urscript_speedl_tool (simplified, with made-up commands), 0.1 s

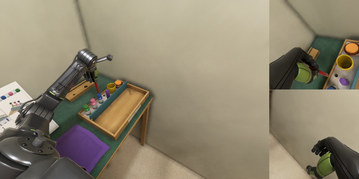R 512 414 41, 2 100 -2, 28 1 96, 42, tips 15 18 124, 21 75 125, 4 75 125, -12 76 122, -28 78 109. L -234 442 572, 0 100 0, 44 0 -90, 1, tips 15 -37 124, 21 -52 125, 4 -54 126, -13 -48 121, -28 -50 109. Base. Head 30 42. Camera 609, 0 67 74, 100 0 0

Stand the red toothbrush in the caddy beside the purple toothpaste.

right: speedl(in_tool([0.000, 0.000, 0.000, 0.00, 0.00, 0.00]), a=5)
right: rq_move(143)
right: set_thumb([0.000, 0.000, 0.000])
right: set_index([0.000, 0.000, 0.000])
right: set_middle([0.000, 0.000, 0.000])
right: set_ring([0.000, 0.000, 0.000])
right: set_little([0.000, 0.000, 0.000])
left: speedl(in_tool([0.080, 0.051, 0.003, 0.00, 0.00, 0.00]), a=5)
left: rq_move(255)
left: set_thumb([-0.011, 0.033, 0.019])
left: set_index([0.003, -0.014, 0.002])
left: set_middle([0.003, -0.010, 0.002])
left: set_ring([0.000, 0.000, 0.000])
left: set_little([0.000, 0.000, 0.000])
set_base([0.000, 0.000, 0.00])
set_head([0.00, 0.00])
